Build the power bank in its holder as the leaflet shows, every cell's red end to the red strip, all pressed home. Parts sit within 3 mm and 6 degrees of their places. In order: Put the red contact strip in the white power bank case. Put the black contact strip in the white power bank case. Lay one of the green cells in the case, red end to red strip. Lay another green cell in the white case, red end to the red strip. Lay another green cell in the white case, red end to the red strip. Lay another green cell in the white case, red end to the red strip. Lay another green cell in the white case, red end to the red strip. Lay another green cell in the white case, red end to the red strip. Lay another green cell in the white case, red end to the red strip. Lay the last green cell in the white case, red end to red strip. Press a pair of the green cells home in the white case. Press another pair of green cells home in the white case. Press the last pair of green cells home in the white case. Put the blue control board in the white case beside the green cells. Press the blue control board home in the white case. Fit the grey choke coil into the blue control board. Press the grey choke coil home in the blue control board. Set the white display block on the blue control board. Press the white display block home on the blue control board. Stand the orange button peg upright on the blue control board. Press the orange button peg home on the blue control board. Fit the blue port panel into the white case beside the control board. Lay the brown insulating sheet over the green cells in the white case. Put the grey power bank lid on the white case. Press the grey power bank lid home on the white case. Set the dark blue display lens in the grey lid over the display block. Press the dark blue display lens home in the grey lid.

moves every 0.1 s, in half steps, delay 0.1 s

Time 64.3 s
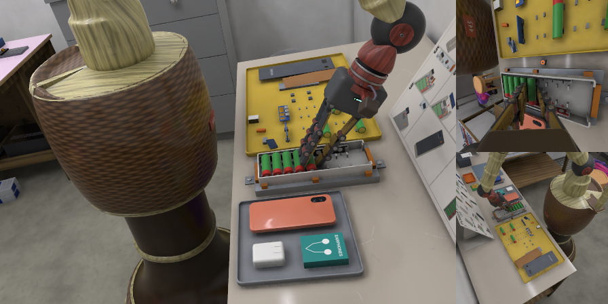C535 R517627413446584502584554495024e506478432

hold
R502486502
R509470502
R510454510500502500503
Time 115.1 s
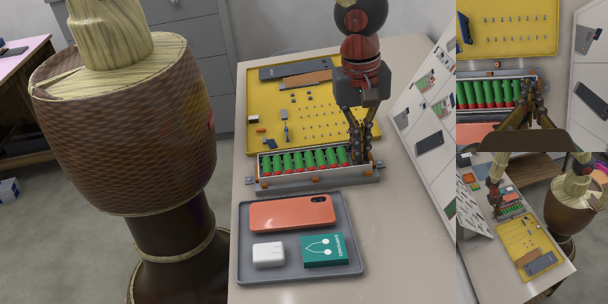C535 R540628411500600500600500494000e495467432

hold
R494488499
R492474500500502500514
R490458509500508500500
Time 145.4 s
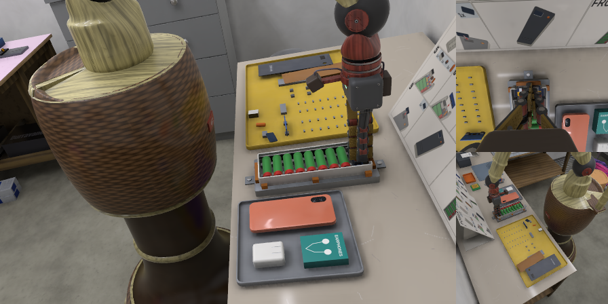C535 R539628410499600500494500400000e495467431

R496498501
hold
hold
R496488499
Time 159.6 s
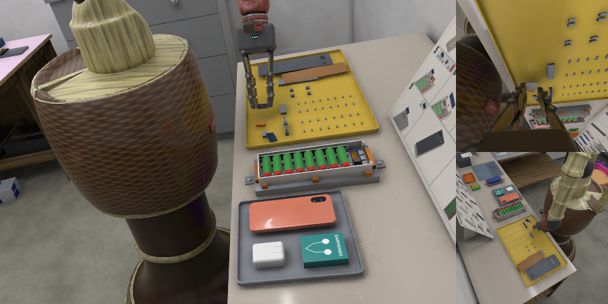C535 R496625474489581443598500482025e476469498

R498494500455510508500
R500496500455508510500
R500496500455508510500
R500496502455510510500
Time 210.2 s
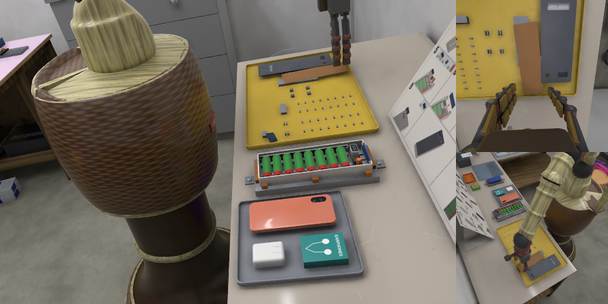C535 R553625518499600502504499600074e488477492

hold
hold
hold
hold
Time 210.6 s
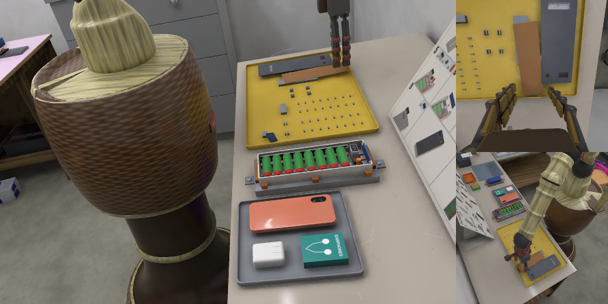C535 R553625518500600502504498600074e488476492

hold
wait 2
R499510494
R500524492
R499528494
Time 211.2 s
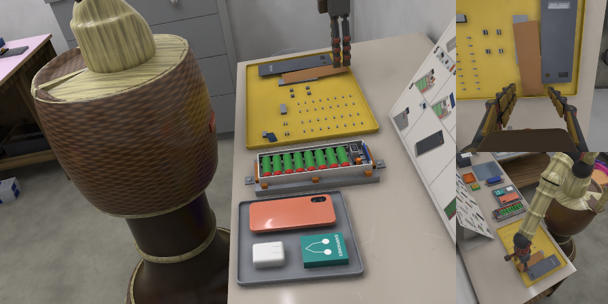C535 R553626518500600502504498600074e489477492

R500520498
R498510498
R496504499
R496500499
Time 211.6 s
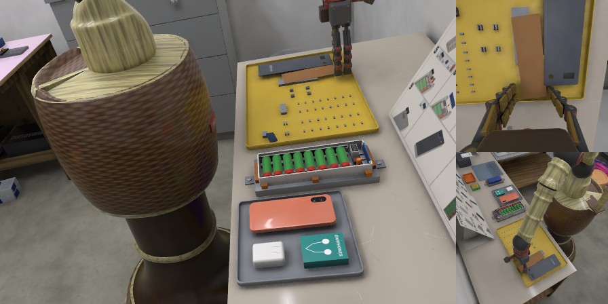C535 R554631517500600502504498600074e491481493

R496498499
R496498499
R496496499502500500480
R498496498
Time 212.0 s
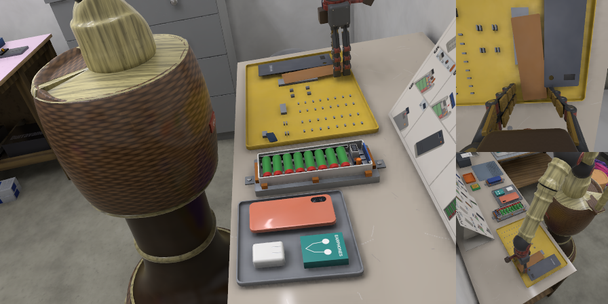C535 R553632517500600502504498600074e491481492

hold
hold
hold
hold
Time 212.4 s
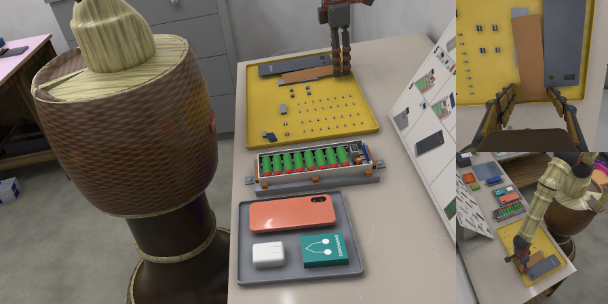C535 R553632517500600503504497600069e491481492

hold
hold
hold
R498496498500500500495
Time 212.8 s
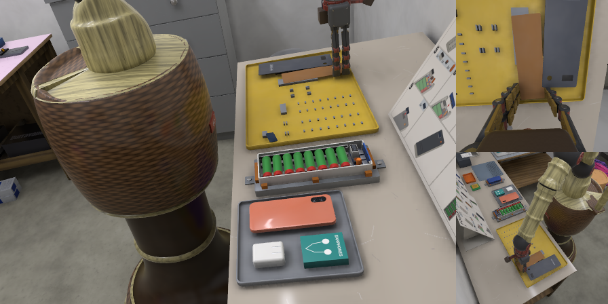C535 R553632517500600503504497600058e491481492

hold
hold
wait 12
R495496497
hold
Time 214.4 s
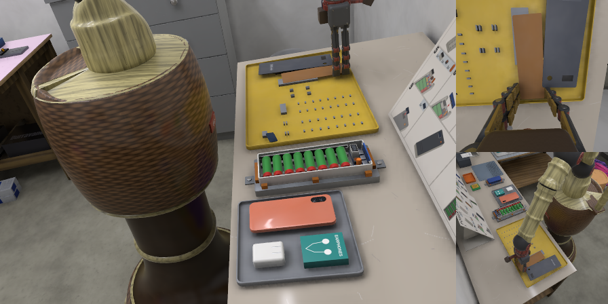C535 R553632517500600503504497600057e491480492

R498496498
hold
R496496499
R489496498500498500500
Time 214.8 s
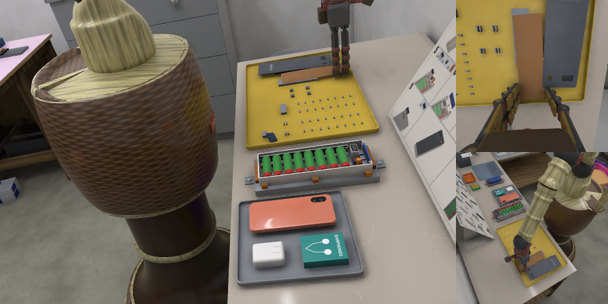C535 R553632517500600503504497600057e491480492

R483496498500496500500
R477496499500494500500
R477496499500492500500
R479496499500488500500
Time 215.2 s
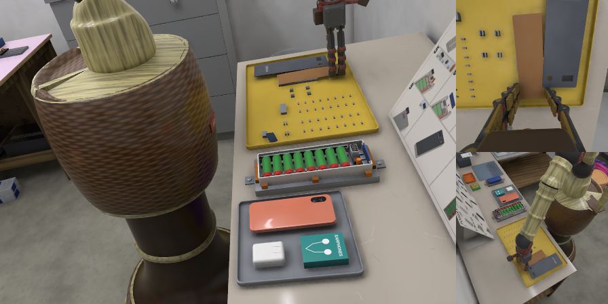C535 R549631517500600503500497600057e488479492

R485496497500486500500
R494496499500484500500
R500496500498482500500
R502496500498480500500
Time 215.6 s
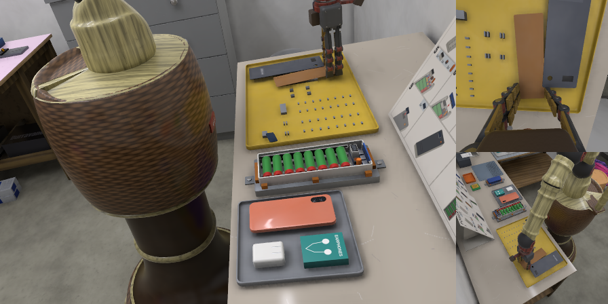C535 R548631518500600503490497600057e488478493

R502496498500478500500
R502496500500480498500
R500496500498484498500
hold
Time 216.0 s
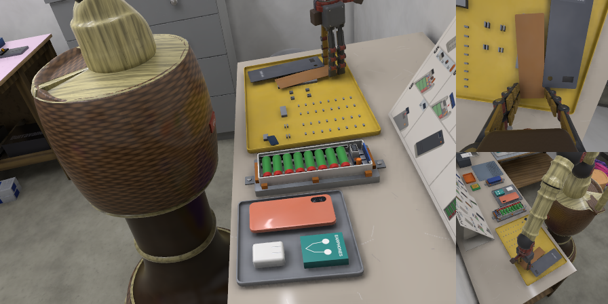C535 R548631518500600502479498598057e488479493

R498498498
hold
hold
R500498490500504500500
R502498483500510500500
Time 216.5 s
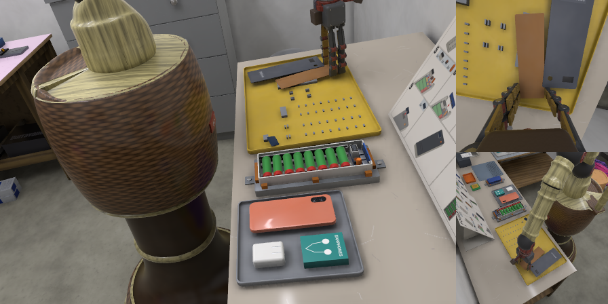C535 R548631518500600502479498598057e488479493

R501498477502512500500
R496498474500510500500
R493498471500510500500
R493496469498508500500
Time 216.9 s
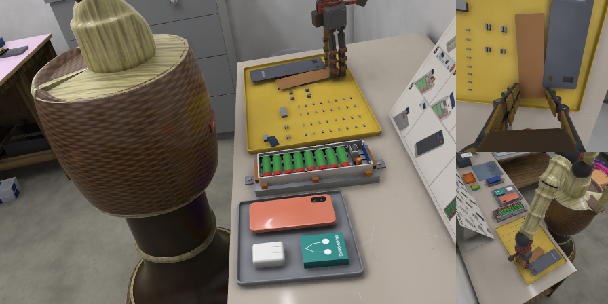C535 R548632514500600503489497599057e488478490

R492496467498506500500
R492498467498506500500
R495498468
R496496472498500500500
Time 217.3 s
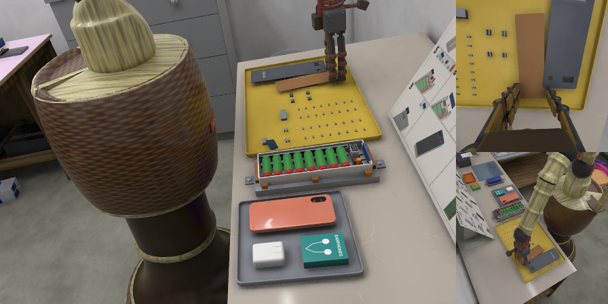C535 R547632508500600503495497600057e488477487

R496496474498502500500
R495496477500504500500
R493498479500506500500
R490498484500508500500
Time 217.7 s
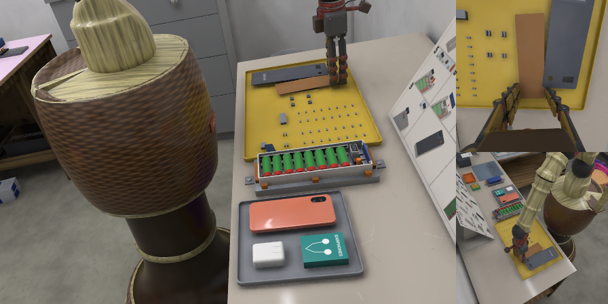C535 R547632503500600503498497600057e488477485

R489496486498510500500
R487496489498512500500
R487496489498512500500
R489496488498510500500
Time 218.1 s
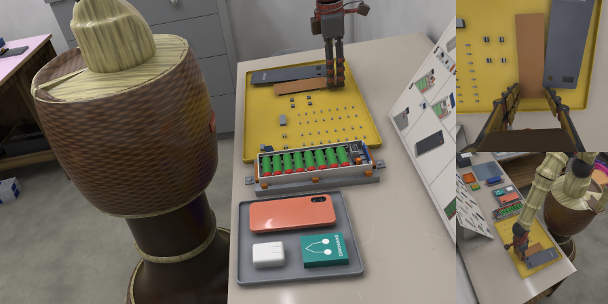C535 R545632501500600503506497600057e487476484

R493496489498506500500
hold
hold
R497498488498500500500
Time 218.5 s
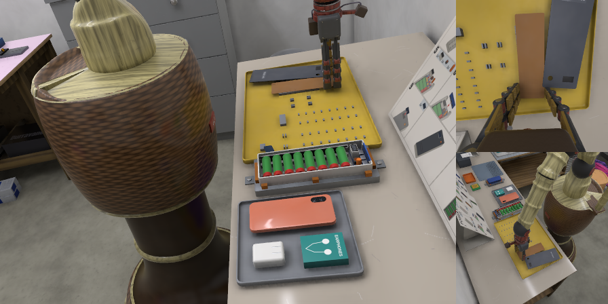C535 R544632501500600503511497599057e486475484

R494496485498502500500
R494496483498506500500
R494496483498506498500
R494498483496506501500
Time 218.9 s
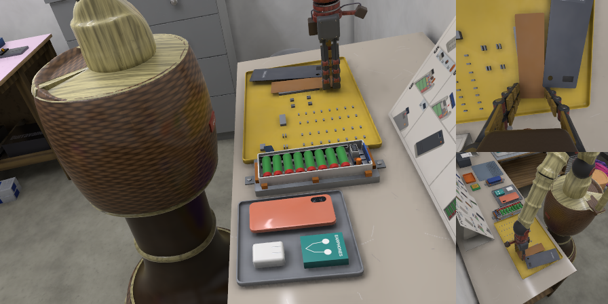C535 R544632501501600504514496599057e486475483

R494498483496508501500
R492498483496508501500
hold
R492496481496506501500
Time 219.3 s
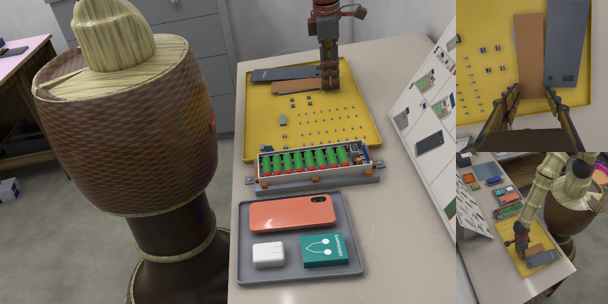C535 R543632500501600504517496598057e486475483

hold
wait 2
R494496481496506501500
R491496479496508501500
R491496479496510501500
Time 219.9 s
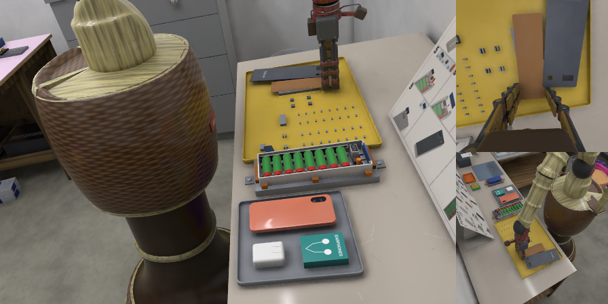C535 R543632500501600505519495598057e486475482

R491498478
R491498478494508501500
hold
hold
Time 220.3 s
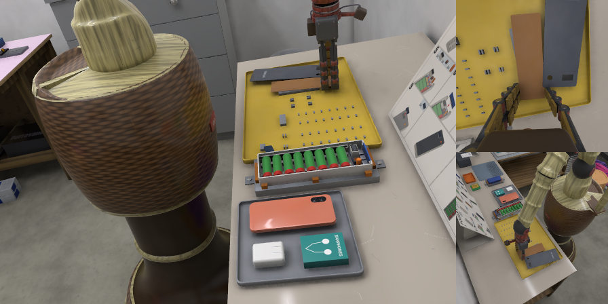C535 R543632500501600505521495598058e486475482

R492496483494500501490
R493496485492494502500
R493496485
R493496485
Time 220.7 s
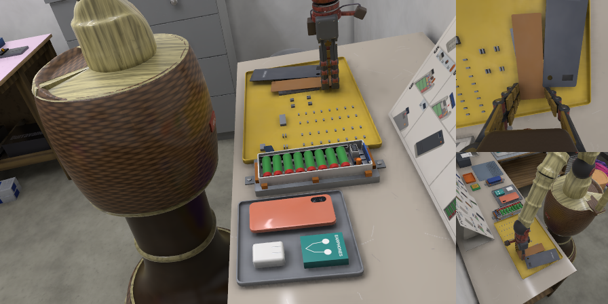C535 R544631500501600504518496598057e486474483

R491496488486500503500
R491494490477500505500
R491496490470500505500
R491498490470500505500
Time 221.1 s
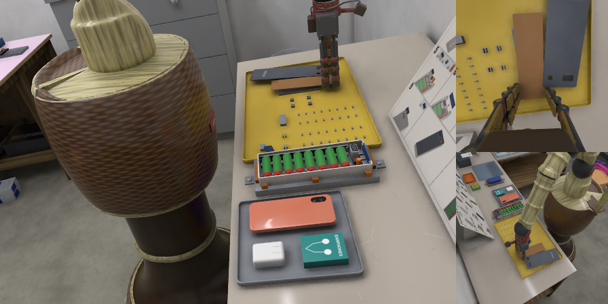C535 R544630501500600496518504598057e486474487

R491500490469502507500
R494500491467498508500
R496502491466498506500
R496500493470496505500
